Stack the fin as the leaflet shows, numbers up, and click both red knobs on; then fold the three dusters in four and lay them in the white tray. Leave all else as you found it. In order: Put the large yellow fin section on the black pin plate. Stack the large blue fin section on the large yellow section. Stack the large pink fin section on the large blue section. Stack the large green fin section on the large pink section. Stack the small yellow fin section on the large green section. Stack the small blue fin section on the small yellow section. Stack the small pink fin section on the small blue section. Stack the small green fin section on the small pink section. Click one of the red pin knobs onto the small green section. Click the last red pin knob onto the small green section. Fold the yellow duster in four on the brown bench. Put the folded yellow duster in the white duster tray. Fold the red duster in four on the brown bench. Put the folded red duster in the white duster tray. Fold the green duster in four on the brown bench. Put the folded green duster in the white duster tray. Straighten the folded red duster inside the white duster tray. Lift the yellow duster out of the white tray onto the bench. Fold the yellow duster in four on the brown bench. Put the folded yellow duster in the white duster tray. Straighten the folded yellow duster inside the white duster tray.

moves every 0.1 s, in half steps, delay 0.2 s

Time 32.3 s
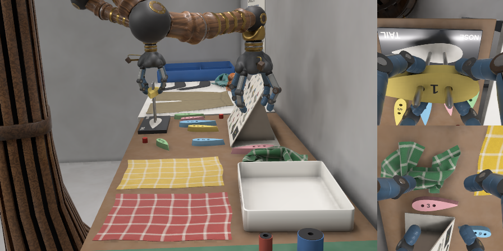C515 R554582606500600500426500567100t500440679i560500679m500560679r440500679e475509537 L457592754500600499430500571066t500543678i543501678m498457677r456499678e372483800

L498508499t499488496
L496508498t499488496
L496510498t499488496
L498510499t499488495
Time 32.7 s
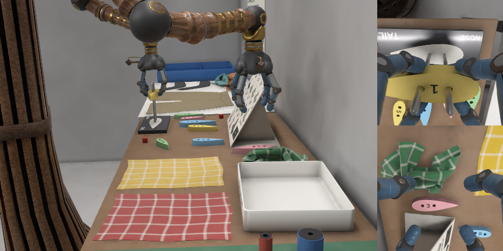C515 R554583606500600500426500567100t500440679i560500679m500560679r440500679e475509537 L457595754500600499430500571066t500543678i543501678m498457678r456499678e372484799

L498510499t499488495
L498510499t499488495
L498508499t499488496
L498508499t499488496
